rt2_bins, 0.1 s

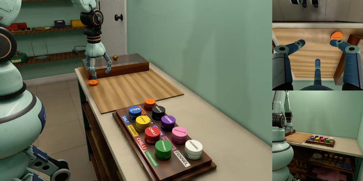R 331 130 107, 1 -1 -100, 50 87 0, 78, tips 0 -47 147, 41 24 146, -40 23 147. Base. Camera 136 -768 494, 36 81 -47, 91 -40 0

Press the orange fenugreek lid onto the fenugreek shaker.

0 126 145 120 128 128 128 114 128 128 128 128 128 128 128 128 128 128 128 128
